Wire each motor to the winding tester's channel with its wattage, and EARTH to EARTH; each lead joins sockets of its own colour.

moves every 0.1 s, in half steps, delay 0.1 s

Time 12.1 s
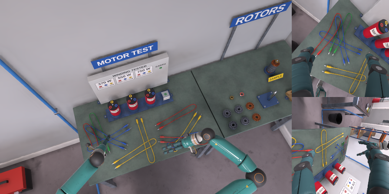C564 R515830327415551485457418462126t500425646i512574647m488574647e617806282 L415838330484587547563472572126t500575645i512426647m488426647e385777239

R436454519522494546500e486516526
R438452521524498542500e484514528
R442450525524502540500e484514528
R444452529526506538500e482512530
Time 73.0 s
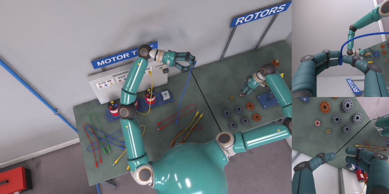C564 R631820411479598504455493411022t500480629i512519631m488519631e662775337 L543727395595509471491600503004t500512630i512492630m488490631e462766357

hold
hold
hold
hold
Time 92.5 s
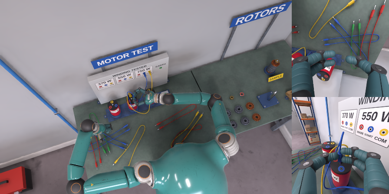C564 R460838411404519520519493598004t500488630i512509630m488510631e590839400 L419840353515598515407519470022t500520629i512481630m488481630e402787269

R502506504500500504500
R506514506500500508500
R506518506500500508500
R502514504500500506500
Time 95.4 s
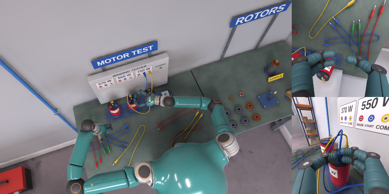C564 R461846412403513520519494598004t500488630i512508630m488509631e592849396 L418840353515598515407519470022t500520629i512481630m488481630e402787269

hold
hold
Rt500514490i500490494m500487492 L514502498500510502500
R502500500t500507495i500497497m500495496 L530502494500520504500
R506498500t500498498i500505499m500503498 L550502493502536508500
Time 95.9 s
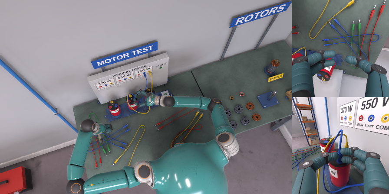C564 R461846412403513520519494598004t500488630i512508630m488509631e592849396 L421840352515598515405518474022t500520629i512481630m488481630e402787269

R508496500t500495499i500508500m500507499 L560502491502548510500
R508496500i500508501m500507500 L542500494502534506500
Ri500505501 L516500498
Rm500502500 L502500500500502500500
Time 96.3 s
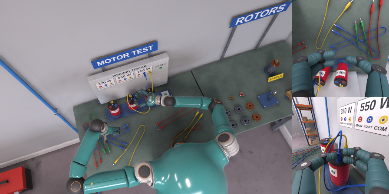C564 R462845412403513520519494598014t500484629i512514630m488514630e593849396 L430840351513598513401513499022t500520629i512481630m488481630e402786271

hold
hold
R508496498t500497500i500503500m500503500 L514498502500518504500
R520490496 L542496508502550510500
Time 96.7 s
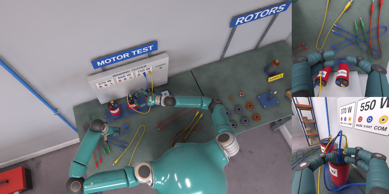C564 R462845412403513520519494598017t500483629i512516630m488516630e593849396 L430840351513598512401513500022t500520629i512481630m488481630e402786271

R534480492i500502500e532484506 L562494517502572514500
R544470490 L564492527500580514500e491494580
R560466491500500492500 L564492529500582512500e495500588
R578472495502498484500 L568498525498582510500
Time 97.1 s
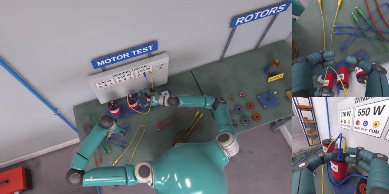C564 R471840411403514520519494598022t500480629i512519630m488519630e603843398 L443839355508599507415503552022t500520629i512481630m488481630e400785288

R598482497504498476500 L576500519498580510500
R614494499504496470500 L582504513498578510500
R622500499504494466500e608360481 L584510509498578508500
R624502501504494462500 L586516507496578506500
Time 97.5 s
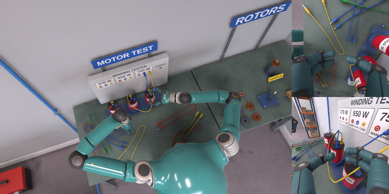C564 R490837410406528519517489598022t500480629i512519630m488519630e619827399 L457839358504600502453500588022t500520629i512481630m488481630e402785304

R622500501502494460500 L586520503494578504500
R622502503502492460500 L588524497494576504500
R622500503504490460500e540452464 L588526493494576504500e553508599
R620500501502490458500e559450437 L588530491492576502500e559510593
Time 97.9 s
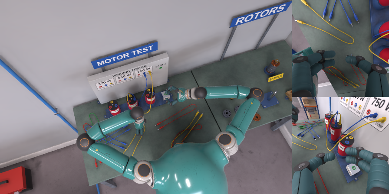C564 R520838411419556517507481598022t500480629i512519630m488519630e642799385 L478844358499600497517503598022t500520629i512481630m488481630e412788332

R622502499502488460500e553446435 L586534489490574500500e565510591
R620498501502488460500 L584538483490574500500e575514585
R620500501500486460500 L584542479490574500500e579524581
R620502503498486460500 L580546475490574498500e583536573
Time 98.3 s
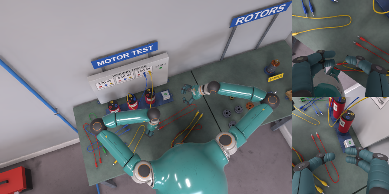C564 R543838411435575513495479598022t500480629i512519630m488519630e651791375 L495850356495600492563510577022t500520629i512481630m488481630e424790346

R620500505498488462500 L572546463490572496500e573536559
R620502503500488462500 L561548443488572496500
R618502503500488464500 L549546430488570496500
R616502503496488468500 L543548426486570494500
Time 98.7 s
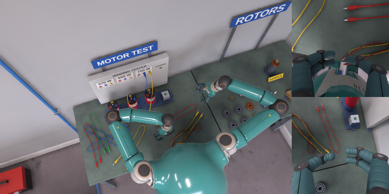C564 R570839411458590508481482597022t500480629i512519630m488519631e657787364 L510861347490599487594513531022t500520629i512481630m488481630e441798360

R604502503496490474500 L537552438486566494500
R586502503498492480500 L532556464488558494500
R564502503500496486500 L524552484490540496500
R542502502 L514540496494518498500
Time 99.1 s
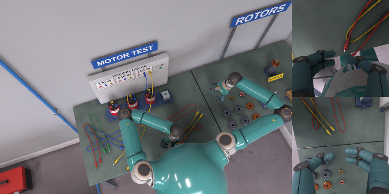C564 R593839411475597504471489595022t500480629i512519630m488519631e660785356 L518872335487598483598510482022t500520629i512481630m488481630e455809367

R524502500 L504524500
L500512500
L500504500
hold
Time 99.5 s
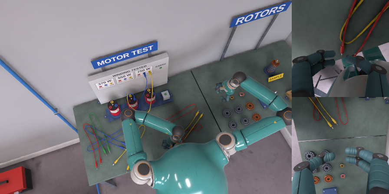C564 R600840411478597504470489595022t500480629i512519630m488519631e661784352 L520878334486597482596509474022t500520629i512481630m488481630e457814367

hold
L500500500
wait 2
L500500502
L498500508 B497500500
L496500514 B493500500
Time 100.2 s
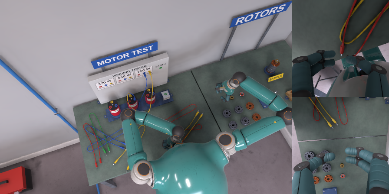C564 R600840411478598504470489595022t500480629i512519630m488519631e661784352 L520878334486597482596509474022t500520629i512481630m488481630e457814367

L494500516 B490500500
R502498498 L494500518 B489500500
L496500516 B490500500
L498500512 B494500500
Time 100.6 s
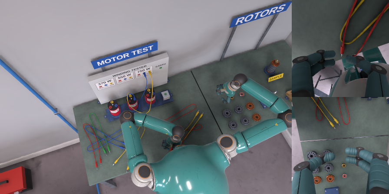C564 R601840408478598504470489595022t500480629i512519630m488519631e662784349 L520878334486597482596509474022t500520629i512481630m488481630e456814363

hold
hold
hold
hold
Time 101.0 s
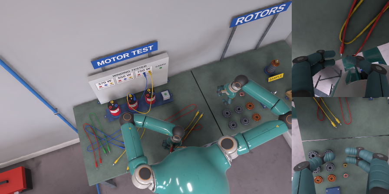C564 R601840407478598504470489595022t500480629i512519630m488519631e663784347 L520878334486597482596509474022t500520629i512481630m488481630e456813361

hold
L500502500
L502512504500502500500
L502520506500504500500
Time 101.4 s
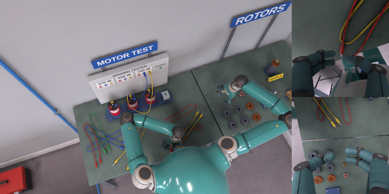C564 R601840407478598504470489595022t500480629i512519630m488519631e663784347 L520878334486597482596509474022t500520629i512481630m488481630e456814361

L504524506500504500500
L504526508500504500500
L502528506
L500528500
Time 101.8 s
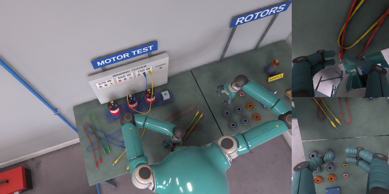C564 R601840407478598504470489595022t500480629i512519630m488519631e663784347 L521883336486597482595509471022t500520629i512481630m488481630e457817361

L498524496
L498518494
L498512494
L498510496i500500501
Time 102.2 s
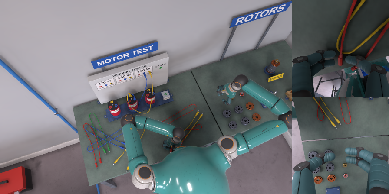C564 R601840407478598504470489595022t500480629i512519630m488519631e663784347 L521888335486597483595509471022t500520629i512481630m488481630e457820361

L498506498t500501502
hold
L498504500i500500502
Lt500496502i500504501m500505500
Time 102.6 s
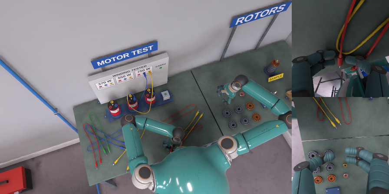C564 R601840407478598504470489595022t500480629i512519630m488519631e663784347 L521888335486598483595509471021t500519628i512481630m488481630e457820361

L500504502t500496501
Li500504501m500505500
Lt500497501i500504501m500505500
L498502500i500504501m500505500
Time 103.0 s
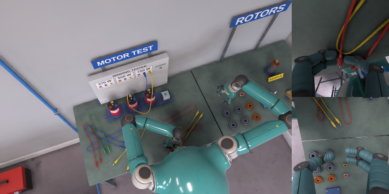C564 R601840407478598504470489595022t500480629i512519630m488519631e663784347 L521888335486597483595509471014t500516629i512484630m488485630e457820361

Lt500497501i500504501m500505500
Lt500497500i500504501m500505500
L500502500t500502500i500504501m500499500
Li500505501
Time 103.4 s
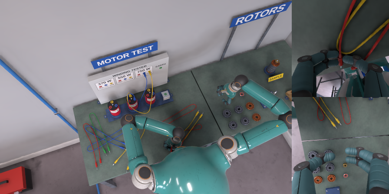C564 R601840407478598504470489595022t500480629i512519630m488519631e663784347 L521888335486597483595509471007t500513630i512488630m488490631e457820361

Lt500498498i500501499m500503498
Lt500493496i500502498m500506497
Lt500489494i500503497m500509496
Lt500491495i500505497
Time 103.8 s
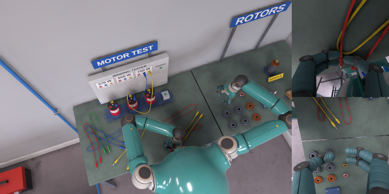C564 R601840407478598504470489595022t500480629i512519630m488519631e663784347 L521888335486597483595509471006t500514629i512491629m488490630e457820361

L500502500t500492496
Lt500494497i500504498m500507497
Li500504499
Lt500493496i500505498
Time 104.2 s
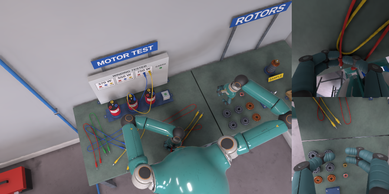C564 R601840407478598504470489595022t500480629i512519630m488519631e663784347 L521888335486597482595509471005t500513629i512490629m488490630e457820361

L500504500t500492496m500508497
Lm500508496
Li500506498
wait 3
L500500498t500490494i500507497m500510495
L500494500t500487492i500510495m500513493
L500484500i500509495m500512493
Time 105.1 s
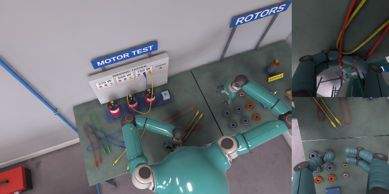C564 R601840407478598504470489595022t500480629i512519630m488519631e663784347 L521888335486597483595509471005t500512629i512491629m488490630e457820361

L498472500t500490494i500507497m500510495
L498458502
L498446506500498500500t500489494
L496434510500488496500
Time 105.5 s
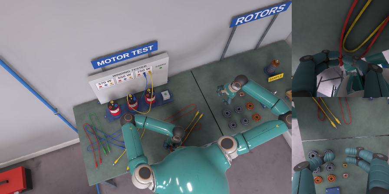C564 R601840407478598504470489595022t500480629i512519630m488519631e663784347 L521881336486597483595509471005t500512629i512491630m488490631e456814361

L494422514498474492500
L492408520496456488500
L490396524494442484500t500488493i500508495m500511494
L488390524490432484500e424446459
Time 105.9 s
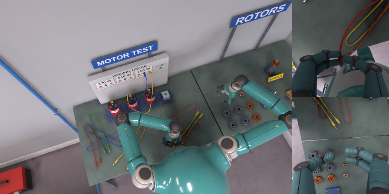C564 R601840407478597504470489595022t500480629i512519630m488519631e663784347 L520865338495598480599503490005t500512629i512491630m488490631e448807359

L486390522484428484500t500487492i500510495m500513493e424444451
L486390520478426484500t500486490i500511493m500514492
L486394520474426484500t500485490m500515492
L488396520470428484500
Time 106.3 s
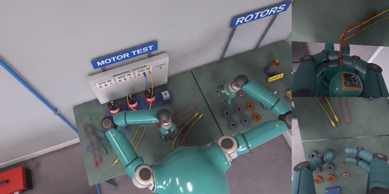C564 R601840407478597504470489595022t500480629i512519630m488519631e663784347 L518841343520594473590493543004t500512629i512491630m488490631e432796349

L488398518464428484500
L488400518458430486500
L488400520454432488500
L490400520450436487500
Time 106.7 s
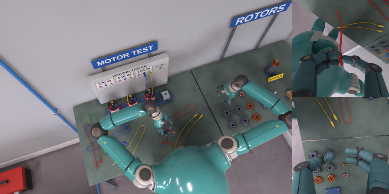C564 R601840407478597504470489595022t500480629i512519630m488519631e663784347 L516815348550581468548505587004t500512630i512491630m488490632e420789335

L490402518446440487500
L490402518442442487500e482474464
L490400520438446487500
L490398520434450487500
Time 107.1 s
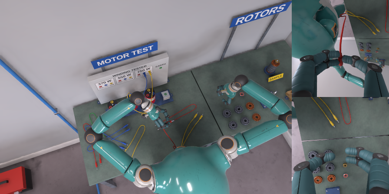C564 R601840407478598504470489595022t500480629i512519630m488519631e663784347 L514796351569564467512535593004t500512630i512491630m488490632e417785329

L490398520432456487500
L490398520430462487500
L490394520430466487500
L490390520430470489500
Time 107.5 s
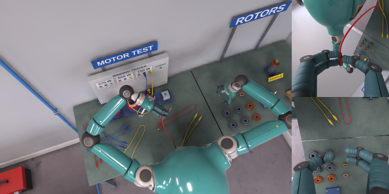C564 R601840407478598504470489595022t500480629i512519630m488519631e663784347 L512773356586540467489576564004t500512630i512491630m488490632e415781325

L490388520430476489500
L492388522436482487500
L492390522446486489500e518468504
L492402518468492494500e526462508
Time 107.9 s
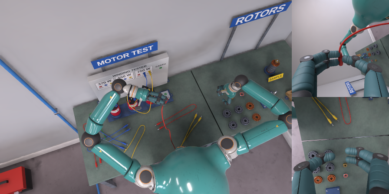C564 R601840407478598504470489595022t500480629i512519630m488519631e663784347 L510748360594516470489598517004t500512630i512491630m488490632e417776325

L494418514e532464514
L496444512e528476516
L498462508e518484508
L498484504e508492504
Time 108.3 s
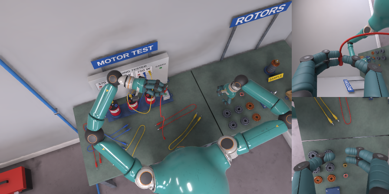C564 R601840407478598504470489595022t500480629i512519630m488519631e663784347 L509729364595509471491600502004t500512630i512491630m488490632e424768327

Lt500488492i500509495m500512493
L500500500t500489493i500508496m500511494
hold
hold
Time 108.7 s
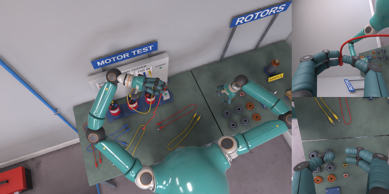C564 R601840407478598504470489595022t500480629i512519630m488519631e663784347 L509727364595509472491600502004t500512630i512491630m488490632e425767328

hold
hold
hold
hold
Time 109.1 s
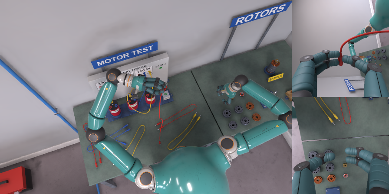C564 R601840407478598504470489595022t500480629i512519630m488519631e663784347 L509727364595509472491600502004t500512630i512491630m488490632e425767328

hold
hold
hold
hold
